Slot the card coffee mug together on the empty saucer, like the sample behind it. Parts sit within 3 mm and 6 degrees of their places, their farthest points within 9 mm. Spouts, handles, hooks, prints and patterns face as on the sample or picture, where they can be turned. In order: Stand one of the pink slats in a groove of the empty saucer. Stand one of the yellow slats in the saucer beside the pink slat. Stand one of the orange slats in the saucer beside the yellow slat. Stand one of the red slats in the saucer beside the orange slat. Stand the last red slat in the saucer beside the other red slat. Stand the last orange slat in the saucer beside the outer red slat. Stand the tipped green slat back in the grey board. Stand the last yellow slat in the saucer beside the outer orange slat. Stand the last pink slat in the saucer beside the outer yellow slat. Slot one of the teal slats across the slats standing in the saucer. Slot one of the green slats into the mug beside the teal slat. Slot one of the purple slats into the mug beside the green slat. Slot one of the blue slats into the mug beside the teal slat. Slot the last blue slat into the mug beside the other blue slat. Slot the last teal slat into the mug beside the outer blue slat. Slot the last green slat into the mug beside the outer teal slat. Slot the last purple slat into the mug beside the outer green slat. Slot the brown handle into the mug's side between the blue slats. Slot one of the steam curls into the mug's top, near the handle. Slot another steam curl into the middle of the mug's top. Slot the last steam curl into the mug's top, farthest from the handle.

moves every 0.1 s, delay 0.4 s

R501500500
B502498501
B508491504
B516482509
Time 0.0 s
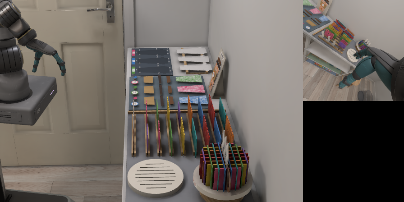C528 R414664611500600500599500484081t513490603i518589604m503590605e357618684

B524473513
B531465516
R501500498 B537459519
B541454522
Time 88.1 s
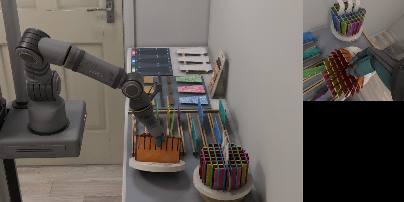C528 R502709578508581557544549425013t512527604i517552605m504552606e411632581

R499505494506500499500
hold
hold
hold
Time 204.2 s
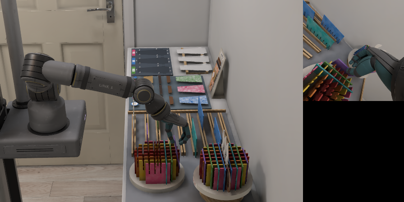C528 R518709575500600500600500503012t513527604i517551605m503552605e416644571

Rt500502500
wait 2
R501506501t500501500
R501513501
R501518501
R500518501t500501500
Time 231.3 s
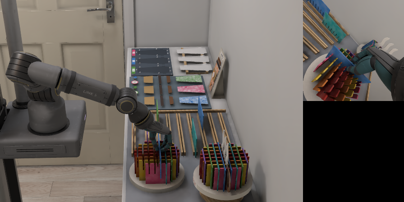C528 R504715575498600502600502508004t513530605i518547605m504547604e405643571

R501495499m499502501
R501498499499502499500t500499500
R500499499
hold
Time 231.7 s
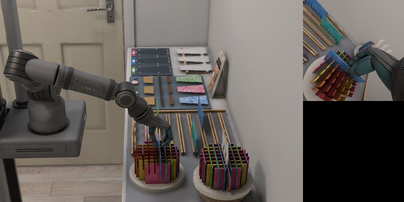C528 R504710575499600502600501505009t513528605i518550605m504550604e404641572

hold
hold
Rt500506500i500496501m500496501
hold
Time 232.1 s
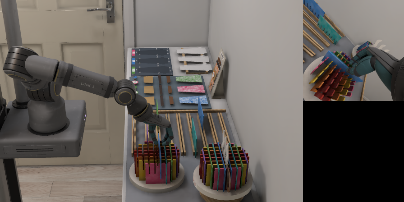C528 R504709575500600500600500503011t513527605i518551605m503551605e404640573

Rt500506500i500495500m500495500
Rt499506499i500493499m500494499
Rt500502499i500497499m500499499
Rt500502499i500498499m500499499
R501503500
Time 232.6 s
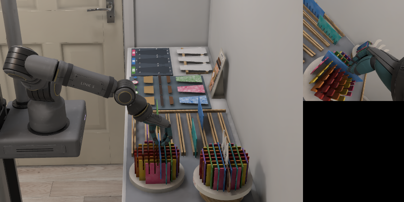C528 R504709575500600500600500503003t513532605i518547606m503547606e404640573

R501508500m500499500
R501513500t500501500
R500517501
R500518501
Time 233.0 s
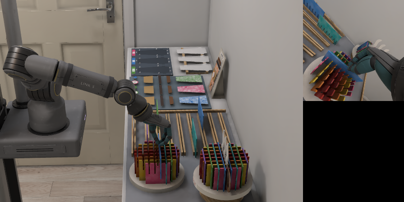C528 R504710574500600500600500503000t513535604i518544605m503545604e404640573

R500518501
R501515500
hold
hold
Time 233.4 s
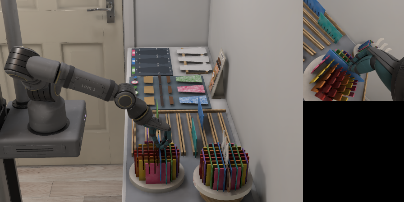C528 R504714575500600500600500503000t513535604i518544605m503544605e405640573

hold
hold
R500493501m500502502
R502483505t500499500i500501501m500504502
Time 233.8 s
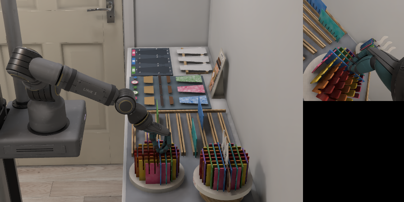C528 R505717575500600500600500503000t513534604i518544605m504543603e406640572

R510478519t500495500i500505500m500507501
R519478536t500493500i500507500m500507500
R527485551t500493500e528481522
R531490559t500496500e535481526
R532495563e539483529
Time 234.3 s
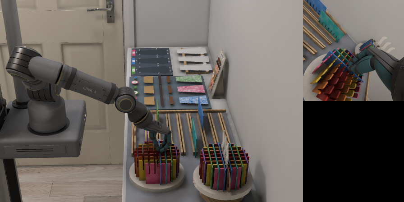C528 R505714576500600500600500503000t513533604i518546605m504546605e406639574

R532498564m500501500e541485531
R532502565e542489532
R533504564e543494532
R533507564e543500531
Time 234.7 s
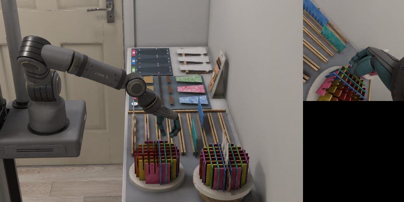C528 R514710593500600500600500503011t513527604i518552605m504551605e416633581

R532509564e544505529
R532511564e544510528
R532512564e544514528
R532512564e544519529
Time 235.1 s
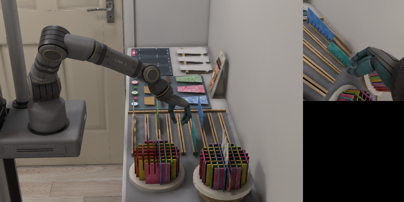C528 R524711613500600501600500503012t513527604i518552605m504552605e429631591

R532512564e543522530
R530512562e540525531
R528511558e536526531
R523509548e529524527
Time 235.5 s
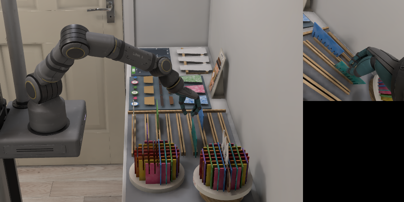C528 R534715633500600501600500503012t513527604i518552605m504552605e443635599

R517506536e521519521
R510504521
hold
hold
